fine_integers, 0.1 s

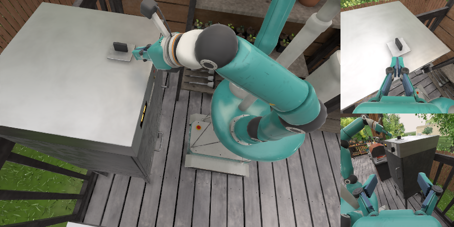R 357 -311 1205, 45 89 -7, 89 -45 -8, 96. L 550 192 1281, 72 -38 -57, -47 -88 0, 1. Camera 434 525 1627, 2 -44 -90, -99 -15 5
35708,-31142,120549,-16267,-9196,-14466,9598,55028,19184,128128,25253,-6308,13194,83

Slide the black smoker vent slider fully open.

35723,-31206,120523,-16269,-9185,-14476,9600,49876,19909,129006,25252,-6321,13191,4077
